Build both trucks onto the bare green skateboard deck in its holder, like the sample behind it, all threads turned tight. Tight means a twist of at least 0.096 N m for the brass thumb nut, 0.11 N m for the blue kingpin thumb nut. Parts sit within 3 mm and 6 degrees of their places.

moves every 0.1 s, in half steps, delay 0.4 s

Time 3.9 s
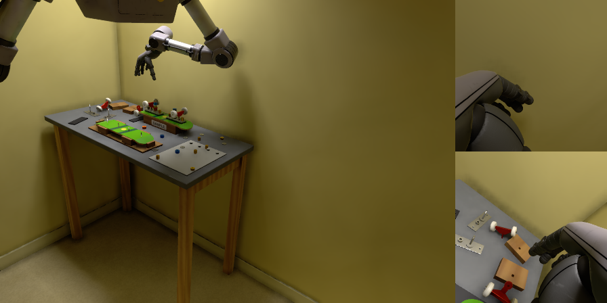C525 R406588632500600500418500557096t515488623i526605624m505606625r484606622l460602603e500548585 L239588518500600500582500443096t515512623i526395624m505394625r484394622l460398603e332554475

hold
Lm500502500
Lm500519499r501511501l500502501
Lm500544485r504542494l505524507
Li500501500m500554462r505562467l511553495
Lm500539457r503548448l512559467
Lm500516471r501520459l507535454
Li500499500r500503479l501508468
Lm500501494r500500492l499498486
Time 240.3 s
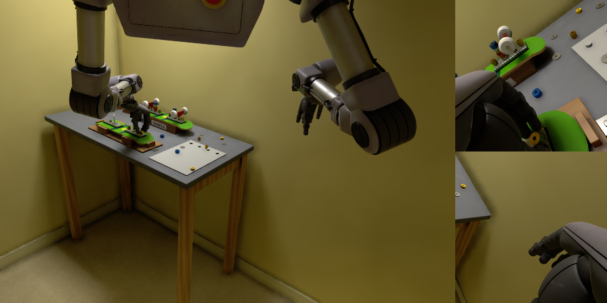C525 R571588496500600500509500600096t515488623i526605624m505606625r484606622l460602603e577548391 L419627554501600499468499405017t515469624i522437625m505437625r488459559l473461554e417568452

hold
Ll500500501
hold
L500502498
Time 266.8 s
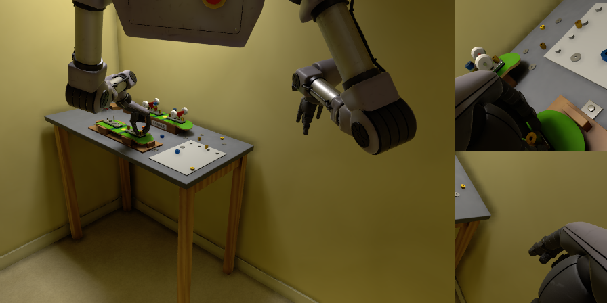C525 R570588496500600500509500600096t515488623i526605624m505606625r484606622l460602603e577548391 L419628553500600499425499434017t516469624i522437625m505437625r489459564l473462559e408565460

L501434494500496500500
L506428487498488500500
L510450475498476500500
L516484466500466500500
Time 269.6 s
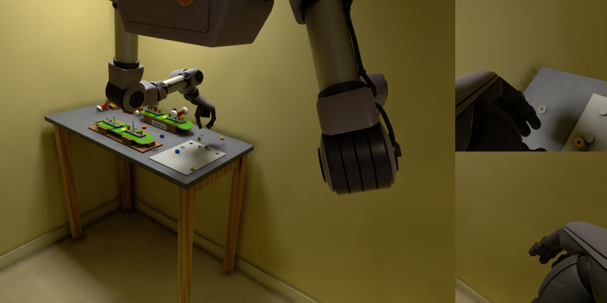C525 R593588444500600500556500583096t515488623i526605624m505606625r484606622l460602603e548548349 L487619560499600499411499455022t515472624i522435625m505435625r489460566l473462559e430567479

hold
L503516484500486500500
L507530470502474499500
L508538457502468499500
L506532464502470499500
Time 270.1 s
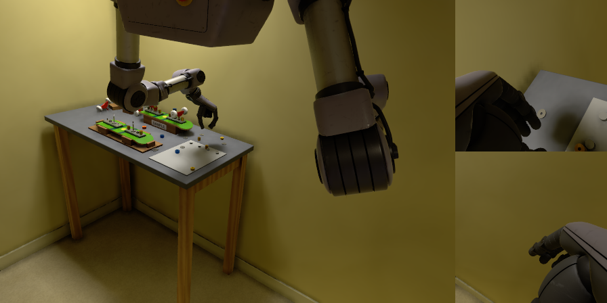C525 R593588444500600500556500583096t515488623i526605624m505606625r484606622l460602603e548548349 L487619560499600499411499455022t515472624i522435625m505435625r489460566l473462559e430567479

L505520479502480499500
L502508493
hold
L498500501
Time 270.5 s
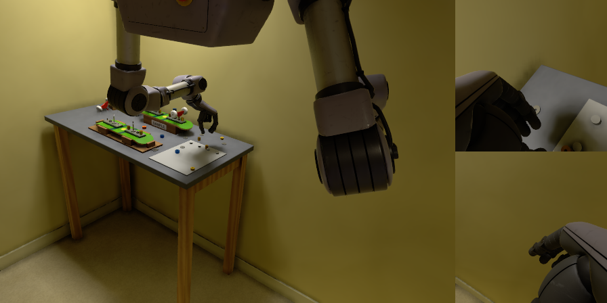C525 R593588444500600500556500583096t515488623i526605624m505606625r484606622l460602603e548548349 L488624555500600500418500443022t515472624i522435625m505435625r489460566l473462559e433569470

hold
hold
L500522500498500501500
L500542500
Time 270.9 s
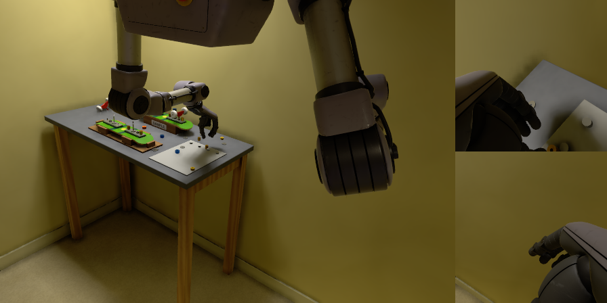C525 R593588444500600500556500583096t515488623i526605624m505606625r484606622l460602603e548548349 L488626552500600501423501436022t515472624i522435625m505435625r489460566l473462559e435569465

L502548499
L500538500
L500532500
L500524500
L500514500
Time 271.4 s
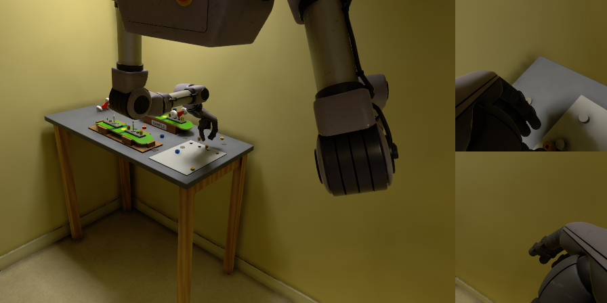C525 R593588444500600500556500583096t515488623i526605624m505606625r484606622l460602603e548548349 L488631552500600500423500436022t515472624i522435625m505435625r489460566l473462559e436569466

hold
hold
hold
Lt500499500m500502500
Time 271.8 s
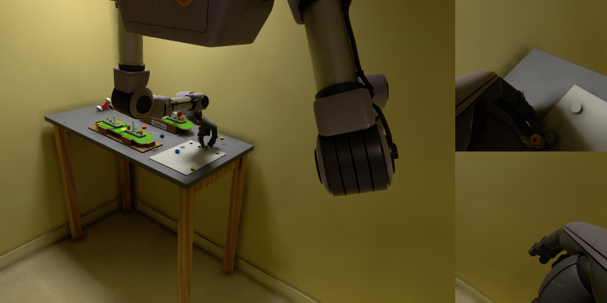C525 R593588444500600500556500583096t515488623i526605624m505606625r484606622l460602603e548548349 L488637552500600500423500436022t515472624i522435625m505435625r489460566l473462559e437569467

Lt500495500i500504500m500505500
Lm500505500
Li500504500m500505500
Lt500497500i500504500m500505500
Lt500497500i500504500m500505500
